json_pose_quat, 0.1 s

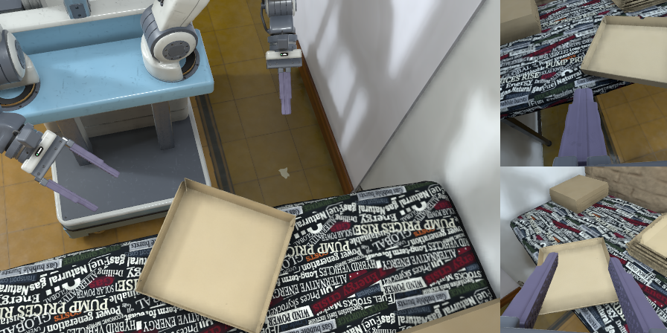R 628 -8 352, 54 70 -46, 71 -67 -19, 62. L 456 423 210, 83 -11 -55, -19 -98 -8, 0. Camera 1038 101 1247, -40 17 -90, 26 96 7
{"right": {"position": [0.628, -0.008, 0.352], "rotation": [0.280, -0.803, -0.291, -0.439], "gripper": 0.062}, "left": {"position": [0.456, 0.423, 0.210], "rotation": [0.009, 0.874, -0.103, 0.475], "gripper": 0.000}}

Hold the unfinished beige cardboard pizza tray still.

{"right": {"position": [0.617, 0.020, 0.325], "rotation": [0.263, -0.776, -0.387, -0.423]}, "left": {"position": [0.488, 0.424, 0.191], "rotation": [0.012, 0.889, -0.113, 0.443]}}
